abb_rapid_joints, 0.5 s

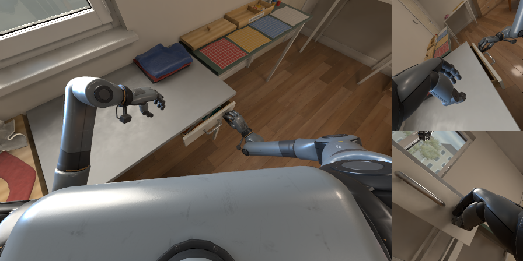R joints 25 52 -90 76 71 68 -11, 514 -222 677, 73 48 -48, 40 25 88, 4, tips 17 37 124, 24 57 124, 6 58 125, -14 57 121. L joints 2 31 1 125 -125 85 157, 435 134 909, 4 -5 -100, -67 74 -6, 34, tips 17 -21 124, 26 -72 125, 6 -72 125, -15 -72 121. Torso joints 622. Base. Head -5 64. Camera 110 -6 1356, 44 -4 -90, -9 -100 0
T_ROB_R: MoveAbsJ [25.4,52.0,-90.2,76.0,71.4,68.1,-11.0], vmax, fine, tool0;
T_ROB_R: g_MoveTo 4.1;
T_ROB_R: Set_thumb [16.7,36.6,123.7];
T_ROB_R: Set_index [24.4,56.6,124.4];
T_ROB_R: Set_middle [5.6,57.8,124.7];
T_ROB_R: Set_ring [-13.5,57.5,120.8];
T_ROB_L: MoveAbsJ [2.3,30.9,0.8,125.3,-125.4,85.1,157.2], vmax, fine, tool0;
T_ROB_L: g_MoveTo 34.4;
T_ROB_L: Set_thumb [16.9,-21.2,123.6];
T_ROB_L: Set_index [25.8,-72.1,124.6];
T_ROB_L: Set_middle [5.6,-72.0,124.6];
T_ROB_L: Set_ring [-14.8,-71.9,120.7];
Set_torso [622.0];
Set_base [0.0,0.0,0.0];
Set_head [-4.9,63.9];

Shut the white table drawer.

T_ROB_R: MoveAbsJ [26.3,50.2,-89.6,74.1,71.9,67.2,-10.6], vmax, fine, tool0;
T_ROB_R: g_MoveTo 11.1;
T_ROB_R: Set_thumb [16.6,36.7,123.1];
T_ROB_R: Set_index [25.4,68.7,127.4];
T_ROB_R: Set_middle [5.6,59.9,125.8];
T_ROB_R: Set_ring [-14.0,57.9,120.8];
T_ROB_L: MoveAbsJ [2.5,30.9,0.8,124.9,-125.3,85.0,157.0], vmax, fine, tool0;
T_ROB_L: g_MoveTo 34.2;
T_ROB_L: Set_thumb [17.0,-21.3,123.6];
T_ROB_L: Set_index [25.7,-72.6,124.7];
T_ROB_L: Set_middle [5.6,-71.9,124.6];
T_ROB_L: Set_ring [-14.3,-72.0,120.7];
